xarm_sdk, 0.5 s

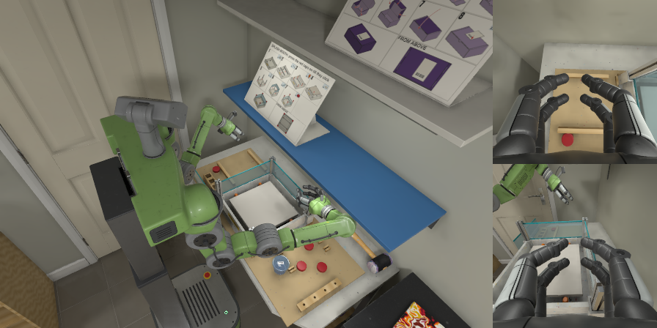R 576 -111 240, 0 97 -23, 100 0 -2, 17, tips 18 -17 146, 18 17 147, -18 17 147, -18 -17 147. L 542 400 229, 64 1 -77, 1 -100 0, 18, tips 18 17 147, 18 -17 147, -18 -17 146, -18 17 146. Base. Camera -62 -707 1240, 36 61 -70, 86 -51 0
right.set_servo_cartesian([576.5, -110.9, 240.3, -176.1, -76.7, 86.1])
right.set_gripper_position(117)
right.move_thumb(18.3, -16.7, 146.4)
right.move_index(18.4, 16.6, 146.9)
right.move_middle(-18.4, 17.1, 147.0)
right.move_ring(-18.4, -17.2, 146.6)
left.set_servo_cartesian([542.4, 399.5, 229.4, 180.0, -40.1, 0.6])
left.set_gripper_position(122)
left.move_thumb(18.1, 17.1, 146.5)
left.move_index(18.4, -17.0, 146.9)
left.move_middle(-18.4, -17.1, 146.1)
left.move_ring(-18.4, 16.9, 146.3)
base.move(0.0, 0.0, 0.0)

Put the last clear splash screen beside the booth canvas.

right.set_servo_cartesian([503.2, -111.1, 253.7, -175.4, -75.4, 85.1])
right.set_gripper_position(118)
right.move_thumb(18.3, -16.5, 146.1)
right.move_index(18.4, 16.5, 147.0)
right.move_middle(-18.4, 17.0, 147.0)
right.move_ring(-18.4, -17.2, 146.5)
left.set_servo_cartesian([541.9, 401.0, 228.9, 179.7, -39.9, 0.7])
left.set_gripper_position(123)
left.move_index(18.4, -17.0, 147.1)
left.move_middle(-18.4, -17.1, 145.9)
left.move_ring(-18.4, 17.5, 146.1)
base.move(-0.2, 0.0, 0.0)
